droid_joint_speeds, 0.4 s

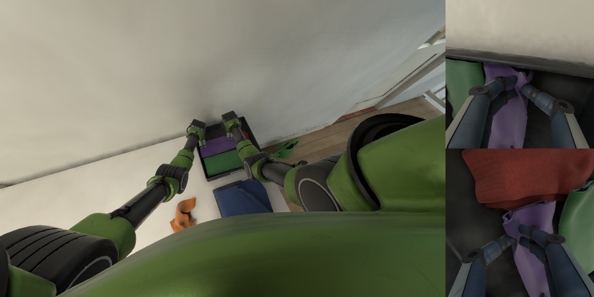R joints -4 21 60 -9 -55 -166, 595 -203 46, -25 -2 -97, -96 14 24, 2, tips 0 -14 143, 12 5 147, -12 4 147. L joints -25 30 45 -15 -53 -145, 585 -8 45, -25 -2 -97, 97 5 -25, 2, tips 0 10 143, 12 -11 147, -12 -7 147. Torso joints 771. Base. Camera 96 -17 955, 42 -11 -90, -26 -97 0

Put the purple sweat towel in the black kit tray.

[0.00, 0.09, -0.16, 0.00, 0.03, 0.00, 1.00, 0.000, 0.000, 0.000, 0.000, 0.000, 0.000, 0.000, 0.000, 0.000, 0.03, 0.14, -0.26, 0.04, 0.08, -0.02, 1.00, 0.000, 0.000, 0.000, 0.000, 0.000, 0.000, 0.000, 0.000, 0.000, 0.000, 0.000, 0.000, 0.000]
